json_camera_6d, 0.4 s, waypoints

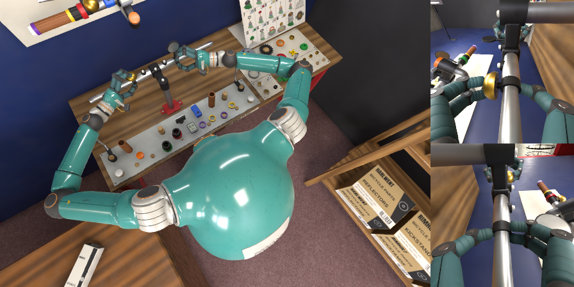R -170 -355 927, -100 3 -4, 3 -34 -94, 23, tips 0 -22 130, 12 18 129, -12 17 131. L -334 -266 876, 55 -80 22, 0 27 96, 47, tips 0 33 135, 12 -33 132, -12 -30 132. Base. Camera 932, 3 -35 -94
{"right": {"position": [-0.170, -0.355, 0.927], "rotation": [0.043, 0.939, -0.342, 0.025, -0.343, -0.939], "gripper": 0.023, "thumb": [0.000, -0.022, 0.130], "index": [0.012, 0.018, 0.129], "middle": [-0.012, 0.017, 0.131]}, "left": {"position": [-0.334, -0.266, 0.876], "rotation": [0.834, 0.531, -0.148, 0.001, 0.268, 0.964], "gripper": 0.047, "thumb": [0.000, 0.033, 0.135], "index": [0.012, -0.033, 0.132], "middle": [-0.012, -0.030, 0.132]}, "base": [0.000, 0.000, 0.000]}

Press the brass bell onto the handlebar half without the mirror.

{"right": {"position": [-0.167, -0.360, 0.930], "rotation": [0.034, 0.940, -0.340, 0.021, -0.341, -0.940], "gripper": 0.008, "thumb": [0.000, -0.009, 0.123], "index": [0.012, 0.007, 0.125], "middle": [-0.012, 0.006, 0.125]}, "left": {"position": [-0.338, -0.262, 0.876], "rotation": [0.834, 0.533, -0.146, -0.016, 0.288, 0.957], "gripper": 0.033, "thumb": [0.000, 0.013, 0.127], "index": [0.012, -0.017, 0.129], "middle": [-0.012, -0.016, 0.129]}, "base": [0.000, 0.000, 0.000]}
